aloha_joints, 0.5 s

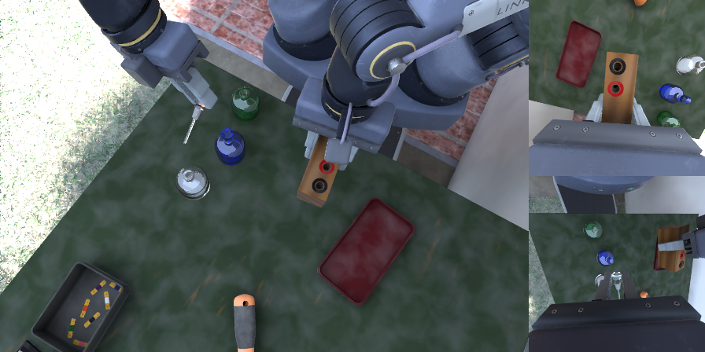R joints 1 11 3 89 4 82 10, 424 -194 183, -3 42 -91, 14 90 41, 18. L joints -39 26 2 93 -24 70 51, 414 -1 135, 15 2 -99, 3 -100 -1, 40. Torso joints 418. Camera 644 -2 636, -31 -13 -94, -40 92 0
[-0.681, 0.453, 0.036, 1.624, -0.414, 1.223, 0.896, 0.36, 0.013, 0.185, 0.054, 1.553, 0.073, 1.434, 0.172, 0.16, 0.418]

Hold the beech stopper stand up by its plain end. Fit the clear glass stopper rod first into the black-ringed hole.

[-0.407, 0.360, 0.155, 1.658, -0.336, 1.156, 0.045, 0.00, -0.033, 0.383, 0.064, 1.343, 0.418, 1.558, 0.690, 0.00, 0.418]
